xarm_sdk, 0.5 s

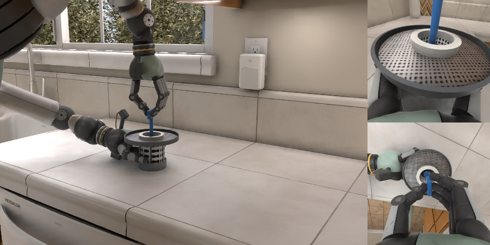R 582 30 161, 5 -8 -100, 51 -85 9, 4, tips 0 -10 143, 23 10 145, 0 12 146, -23 11 145. L 583 28 34, 27 -94 -21, -96 -28 0, 69, tips 0 49 145, 23 -37 147, 0 -37 147, -23 -42 146. Base. Camera -108 -718 357, 72 65 -22, 67 -74 0
right.set_servo_cartesian([582.3, 30.5, 160.6, 174.8, 0.0, 31.1])
right.set_gripper_position(30)
right.move_thumb(0.0, -10.3, 142.9)
right.move_index(23.0, 10.4, 145.1)
right.move_middle(0.0, 11.9, 145.7)
right.move_ring(-23.0, 11.1, 145.3)
left.set_servo_cartesian([583.0, 28.4, 33.5, 178.9, -78.0, -72.8])
left.set_gripper_position(463)
left.move_thumb(0.0, 48.8, 144.8)
left.move_index(23.0, -36.5, 146.8)
left.move_middle(0.0, -37.5, 146.6)
left.move_ring(-23.0, -41.6, 146.4)
base.move(0.0, 0.0, 0.0)

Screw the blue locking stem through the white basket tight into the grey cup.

right.set_servo_cartesian([580.2, 27.3, 156.3, 174.8, 0.0, 31.1])
right.set_gripper_position(0)
right.move_thumb(0.0, 4.2, 135.7)
right.move_index(23.0, 2.5, 142.0)
right.move_middle(0.0, -0.1, 140.7)
right.move_ring(-23.0, 3.4, 142.3)
left.set_servo_cartesian([582.9, 28.4, 33.3, 179.1, -78.0, -73.0])
left.set_gripper_position(341)
left.move_thumb(0.0, 23.0, 141.8)
left.move_index(23.0, -21.6, 144.5)
left.move_middle(0.0, -22.6, 144.4)
left.move_ring(-23.0, -26.2, 145.2)
base.move(0.1, 0.0, 0.0)
